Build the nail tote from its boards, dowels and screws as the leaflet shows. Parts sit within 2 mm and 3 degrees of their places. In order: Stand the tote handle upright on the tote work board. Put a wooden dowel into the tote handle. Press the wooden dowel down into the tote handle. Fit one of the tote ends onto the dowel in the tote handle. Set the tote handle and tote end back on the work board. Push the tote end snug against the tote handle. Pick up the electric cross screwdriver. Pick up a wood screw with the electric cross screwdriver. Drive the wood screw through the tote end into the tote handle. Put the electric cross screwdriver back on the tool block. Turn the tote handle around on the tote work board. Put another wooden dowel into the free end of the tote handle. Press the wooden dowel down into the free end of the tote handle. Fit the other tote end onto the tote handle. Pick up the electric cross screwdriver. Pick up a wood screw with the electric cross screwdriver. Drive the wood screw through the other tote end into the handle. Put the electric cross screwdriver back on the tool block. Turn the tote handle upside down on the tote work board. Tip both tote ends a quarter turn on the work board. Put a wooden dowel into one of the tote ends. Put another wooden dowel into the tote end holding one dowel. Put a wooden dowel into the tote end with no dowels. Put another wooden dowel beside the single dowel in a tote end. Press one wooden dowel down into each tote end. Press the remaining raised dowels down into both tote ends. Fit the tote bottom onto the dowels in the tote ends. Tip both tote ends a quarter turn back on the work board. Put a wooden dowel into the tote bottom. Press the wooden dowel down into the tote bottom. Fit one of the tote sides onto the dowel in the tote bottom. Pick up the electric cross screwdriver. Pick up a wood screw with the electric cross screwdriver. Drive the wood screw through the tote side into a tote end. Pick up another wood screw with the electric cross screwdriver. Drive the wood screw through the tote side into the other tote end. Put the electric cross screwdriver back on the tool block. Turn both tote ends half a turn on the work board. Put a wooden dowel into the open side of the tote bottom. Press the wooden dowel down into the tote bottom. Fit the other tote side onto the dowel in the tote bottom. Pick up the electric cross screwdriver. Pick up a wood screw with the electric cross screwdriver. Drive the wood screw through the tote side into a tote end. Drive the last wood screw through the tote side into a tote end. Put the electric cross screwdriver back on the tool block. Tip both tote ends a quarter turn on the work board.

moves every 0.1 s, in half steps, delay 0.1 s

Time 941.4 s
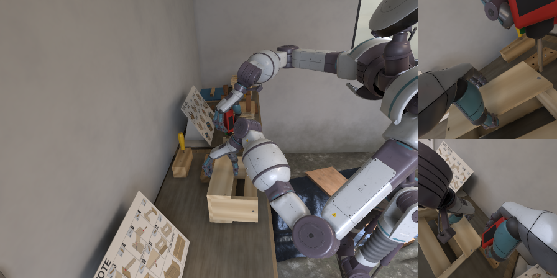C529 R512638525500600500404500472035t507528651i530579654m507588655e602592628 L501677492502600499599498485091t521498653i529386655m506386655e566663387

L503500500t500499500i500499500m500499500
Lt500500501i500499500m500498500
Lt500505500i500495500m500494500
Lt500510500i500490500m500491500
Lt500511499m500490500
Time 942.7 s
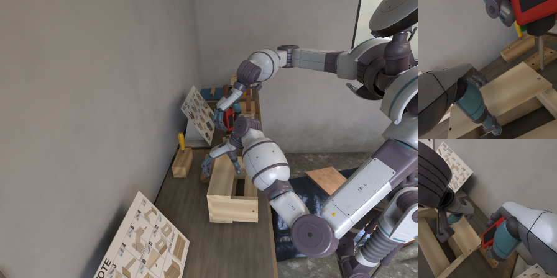C529 R511636526501600500404501472035t506528651i530579654m507588655e602591629 L501675491502600499599497485115t521510653i530375655m506375655e565662388

R456524570500514503500 L507448449494520495500
R451548576502516501500 L509464422492528494500
R451560576502516501500 L514474403489536491500
R450562575502514501500e515516507 L515480392489540491500e522458392
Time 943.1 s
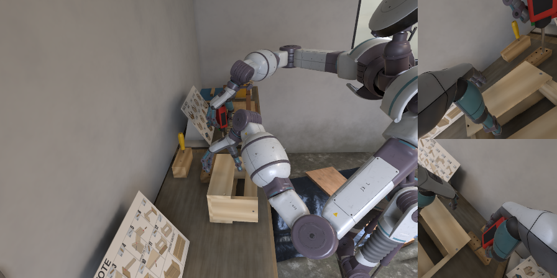C529 R503640540500600500402500481035t506528651i530579654m507588655e606593631 L502665483504600495596494473115t521510653i530375654m506375655e563657380

R451566576502516504500e513516506 L516482387490542490500e529454390
R454564573502514504500e510518503 L516482387493542489500e538454392
R460564568502514504500e507522501 L516482387495542491500e544454397
R467562553502510501500e503520500 L516482387498542490500
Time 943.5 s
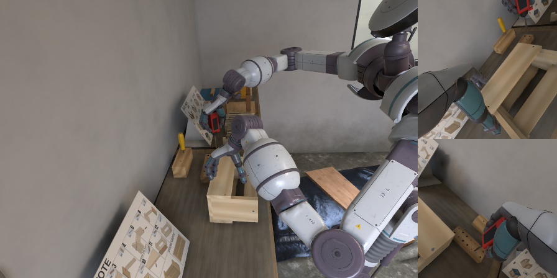C529 R493653555499600501400499491035t506528651i530579654m507588655e608596631 L505661461507599486584487448115t521510653i530375654m506375655e569648359

R480558535502508501500t511540488e500518497 L516484387500540490500
R490546515 L516482384506540492500
R497528503 L517482383511540496500
R501514498 L519482384517536501500
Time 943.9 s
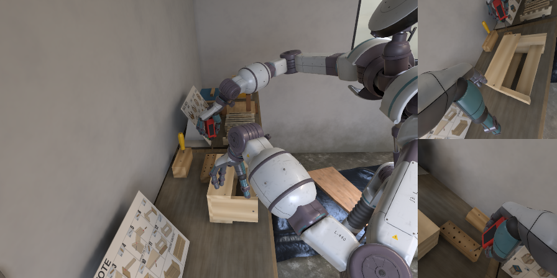C529 R488665563499600501400499496035t507528651i530579654m507588655e609600631 L508657439507598484565484426115t521510653i530375654m506375655e580639339

R501506498 L519484390520530503500
L514486409520522503500
L510492433517516504500
L504496463510508503500
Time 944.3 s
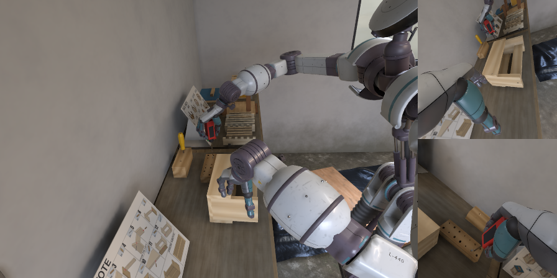C529 R488667563498600502400498496035t507528651i530579654m507588655e608601631 L512653418501600495548495412115t521510653i530375654m506375655e598630322

L501498483504504501500
hold
hold
hold
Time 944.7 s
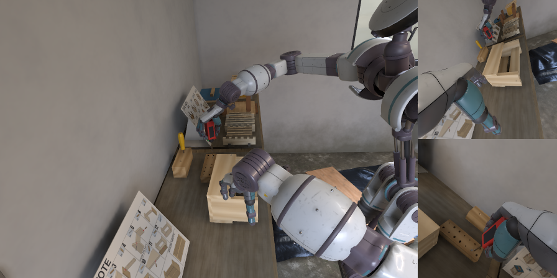C529 R488667563498600502400498496035t507528651i530579654m507588655e608601631 L512653413500600500544500410115t521510653i530375654m506375655e603627318

hold
hold
R503496500
R503494500
hold
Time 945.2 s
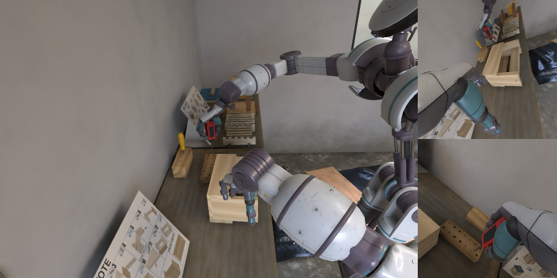C529 R488667563498600502400498496035t507528651i530579654m507588655e608601631 L512653413500600500544500410115t521510653i530375654m506375655e603627318

hold
hold
R498498499497500500500
R498500499496500499500
R500502500494500501500
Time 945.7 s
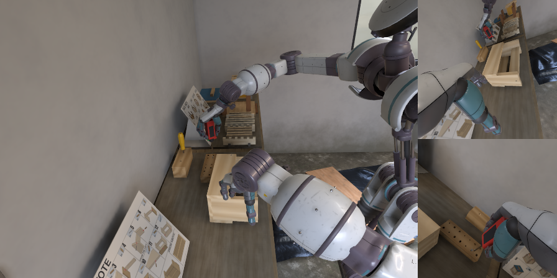C529 R488667563498600501400498496035t507528651i530579654m507588655e609601631 L512653413500600500544500410115t521510653i530375654m506375655e603627318

R499502502494500501500
hold
R500498500
hold
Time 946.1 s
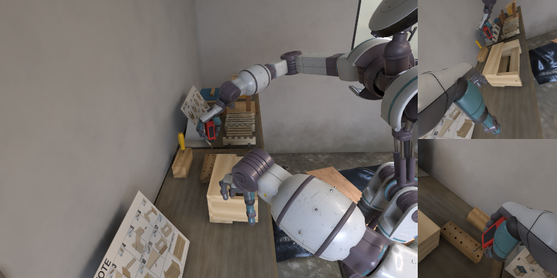C529 R488667563498600498400498496035t507528651i530579654m507588655e609602631 L512653413500600500544500410115t521510653i530375654m506375655e603627318

hold
hold
R500500500
R498502499
R498504499
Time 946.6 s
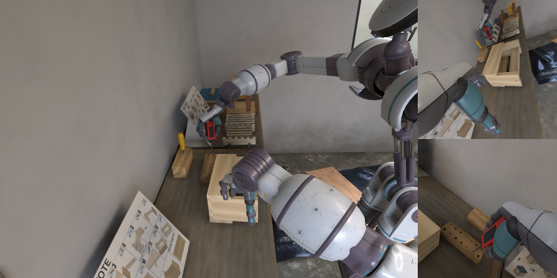C529 R488668563498600498400498496035t507528651i530579654m507588655e609602631 L512653413500600500544500410115t521510653i530375654m506375655e603627318

R498502499
R500502500
R500502500
R500504500
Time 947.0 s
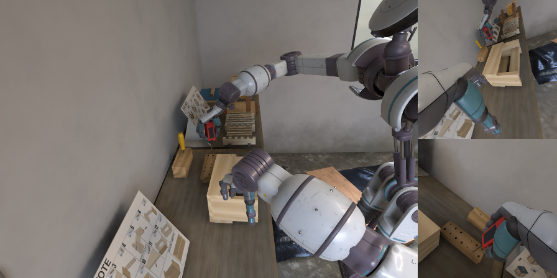C529 R488668562498600498400498496035t507528651i530579654m507588655e609602631 L512653413500600500544500410115t521510653i530375654m506375655e603627318

R500504500
R500504500
hold
hold
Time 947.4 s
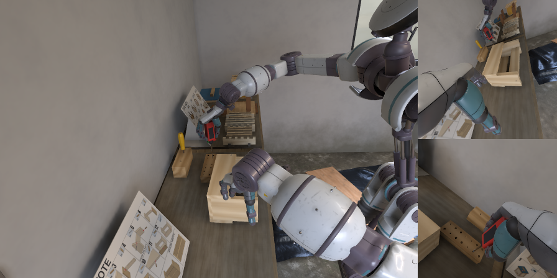C529 R488669562498600498400498496035t507528651i530579654m507588655e609602631 L512653413500600500544500410115t521510653i530375654m506375655e603627318

hold
hold
hold
hold
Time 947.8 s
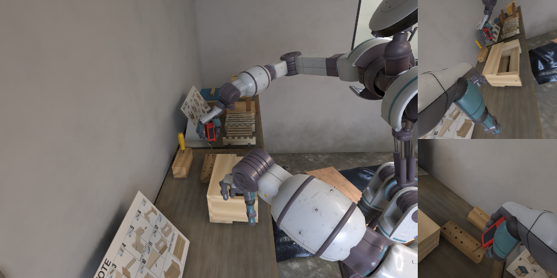C529 R488669562498600498400498496035t507528651i530579654m507588655e609603631 L512653413500600500544500410115t521510653i530375654m506375655e603627318

hold
L500500500
hold
hold
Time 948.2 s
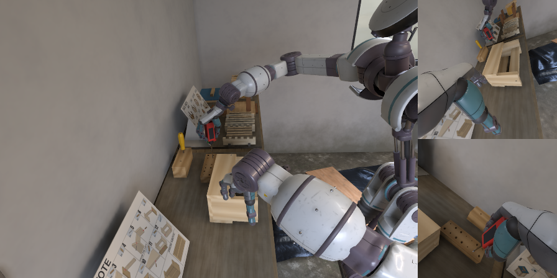C529 R488669562498600498400498496035t507528651i530579654m507588655e609603631 L512653413500600500544500410115t521510653i530375654m506375655e603627318

R500496500
R500490500
R500478500
R500464500
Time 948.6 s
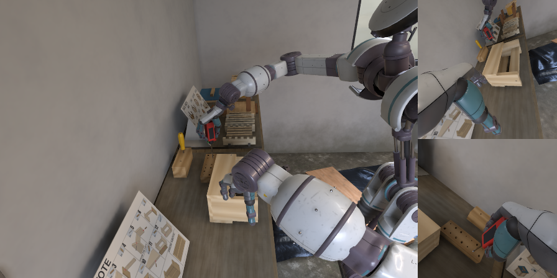C529 R488669562498600498400498496035t507528651i530579654m507588655e609603631 L512653413500600500544500410115t521510653i530375654m506375655e603627318

R501450498
R503440497
R502426488500496500500
R502414478500494500500e490468500
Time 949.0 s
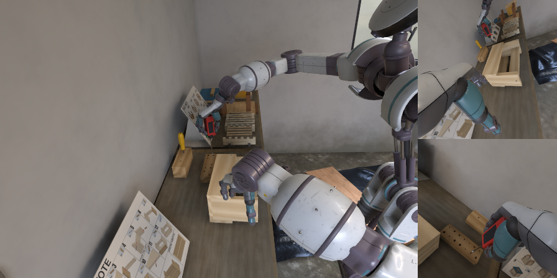C529 R488659562498600498400498496035t507528651i530579654m507588655e609600632 L512653413500600500544500410115t521510653i530375654m506375655e603627318

R504404467500490500500e485464496
R504398457501488498500e479464494
R507396449501486498500e475464490
R508402445501486498500t510539488m500481493e472466487
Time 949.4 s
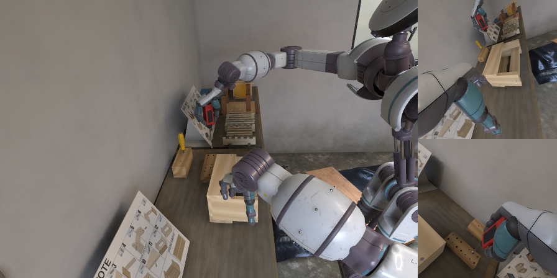C529 R488640555498600498401498489035t507528651i530579654m507588655e607594631 L512653413500600500544500410115t521510653i530375654m506375655e603627318

R507412437500484500500e470472483
R509430425500484500500e464476478
R513464410498486499500e454488474
R514484396498486499500e448494469
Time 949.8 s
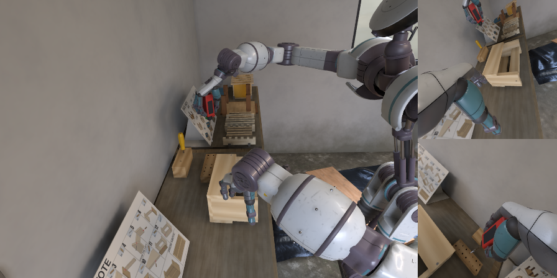C529 R490624542498600498402498479035t507528651i530579654m508588655e601588628 L512653413500600500544500410115t521510653i530375654m506375655e603627318

R513496388500486500500e445500463
R515496386500486500500e443498459
R517502386500486500500e441500455
R517504386500484500500e439502451
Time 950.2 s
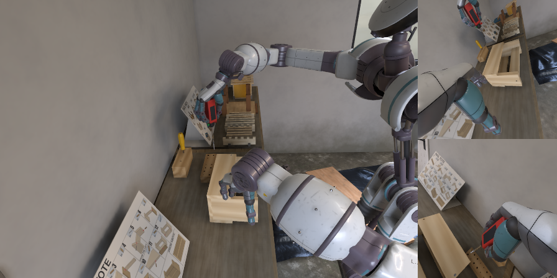C529 R493624520499600497405498469035t507528651i530579654m508588655e590587621 L512653413500600500544500410115t521510653i530375654m506375655e603627318

R515498386500484500500e440500447
R515498386500486500500e441498442
R517504386498486499500e441502440
R517502386499486502500e441502437
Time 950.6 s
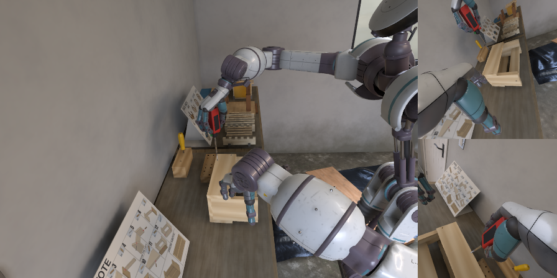C529 R496624497499600498408499460035t507528651i530579654m508588655e578587610 L512653413500600500544500410115t521510653i530375654m506375655e603627318

R517502386500484500500e441502432
R516498387500484500500e444498429
R515500389500486500500e448498427
R516508394499488502500e453504431
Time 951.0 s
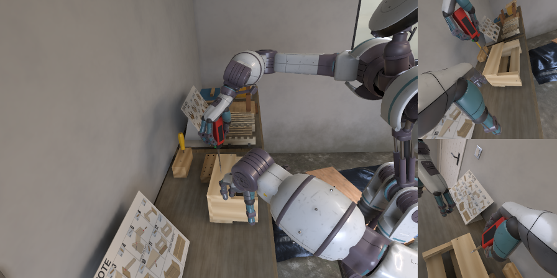C529 R499625474500600498413499450035t507528651i530579654m508588655e566587597 L512653413500600500544500410115t521510653i530375654m506375655e603627318

R512514415499490502500e464508443
R509518441499492502500e476510460
R505520471e488512480
R503518490e497512495
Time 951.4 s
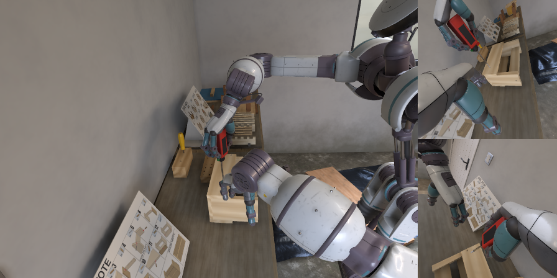C529 R501628458500600498417498445035t507528651i530579654m508588655e558588585 L512653413500600500544500410115t521510653i530375654m506375655e603627318

R503510500
R502502501
hold
hold
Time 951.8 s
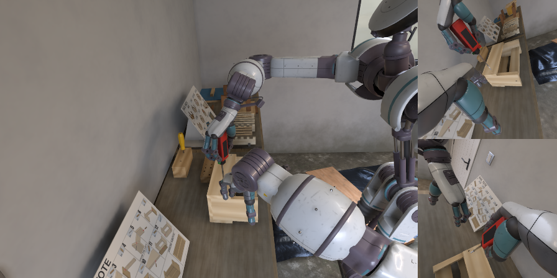C529 R502630458500600497417498445035t507528651i530579654m508588655e558590584 L512653413500600500544500410115t521510653i530375654m506375655e603627318

hold
R500500497
R501502493
R503504487502500501500
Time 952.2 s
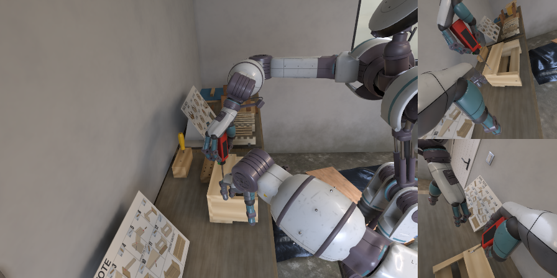C529 R502631457500600497417498445035t507528651i530579654m508588655e558590584 L512653413500600500544500410115t521510653i530375654m506375655e603627318

R504506485502500504500
R504506485
R503504490
R501500496502500501500
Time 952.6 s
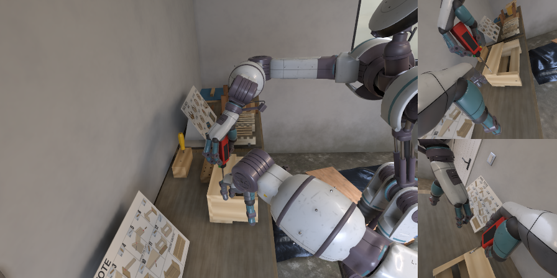C529 R502632454498600498417497445035t507528651i530579654m508588655e557591582 L512653413500600500544500410115t521510653i530375654m506375655e603627318

hold
hold
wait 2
R499500502
R497502503
